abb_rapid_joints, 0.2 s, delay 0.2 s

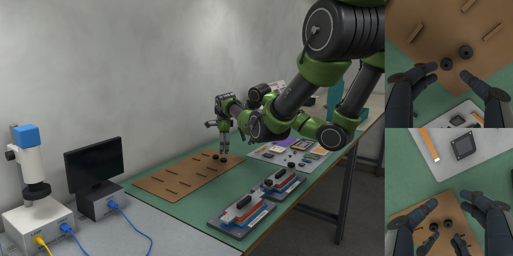R joints 3 11 104 -10 -79 -165, 577 -263 96, -4 2 -100, -95 32 4, 38, tips 0 -28 145, 12 27 147, -12 27 147. L joints -33 38 59 10 -60 163, 634 -151 70, -2 3 -100, 68 -74 -4, 38, tips 0 28 145, 12 -27 147, -12 -27 147. Torso joints 629. Base. Camera -114 898 569, 63 -71 -30, -75 -66 -1
T_ROB_R: MoveAbsJ [2.8,11.1,104.3,-9.7,-78.6,-165.3], vmax, fine, tool0;
T_ROB_R: g_MoveTo 37.5;
T_ROB_R: Set_thumb [0.0,-27.5,145.2];
T_ROB_R: Set_index [11.5,26.9,146.8];
T_ROB_R: Set_middle [-11.5,27.3,146.9];
T_ROB_L: MoveAbsJ [-32.6,37.7,58.6,10.5,-59.6,162.7], vmax, fine, tool0;
T_ROB_L: g_MoveTo 37.5;
T_ROB_L: Set_thumb [0.0,27.7,145.4];
T_ROB_L: Set_index [11.5,-27.0,146.9];
T_ROB_L: Set_middle [-11.5,-26.8,146.7];
Set_torso [629.2];
Set_base [0.0,0.0,0.0];

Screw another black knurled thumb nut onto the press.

T_ROB_R: g_MoveTo 37.4;
T_ROB_R: Set_thumb [0.0,-28.2,145.2];
T_ROB_R: Set_index [11.5,26.5,146.7];
T_ROB_R: Set_middle [-11.5,27.4,146.9];
T_ROB_L: MoveAbsJ [-32.6,36.6,54.7,11.0,-54.8,161.7], vmax, fine, tool0;
T_ROB_L: g_MoveTo 37.8;
T_ROB_L: Set_thumb [0.0,28.0,145.4];
T_ROB_L: Set_index [11.5,-26.9,146.9];
T_ROB_L: Set_middle [-11.5,-27.2,147.1];
Set_base [0.0,-0.2,0.0];
